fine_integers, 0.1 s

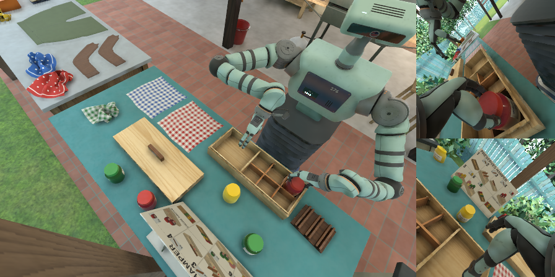R 456 -104 980, 0 0 -100, 100 0 0, 81, tips 13 -10 103, 18 89 104, 3 90 105. L 417 157 882, -1 0 -100, -14 99 0, 48, tips 13 -12 105, 17 -72 106, 3 -73 105. Base. Camera 934 40 1646, -44 -33 -83, -68 73 7
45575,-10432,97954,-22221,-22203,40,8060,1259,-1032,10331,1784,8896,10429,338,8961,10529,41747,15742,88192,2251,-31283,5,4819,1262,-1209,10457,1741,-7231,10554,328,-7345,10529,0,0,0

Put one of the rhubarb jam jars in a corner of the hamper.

45556,-10418,97962,-22224,-22206,23,8060,1258,-1031,10331,1784,8895,10429,337,8960,10529,41735,15743,87846,2249,-31296,8,3322,1589,-5055,9060,1661,-4634,10064,407,-5849,10239,2,0,0
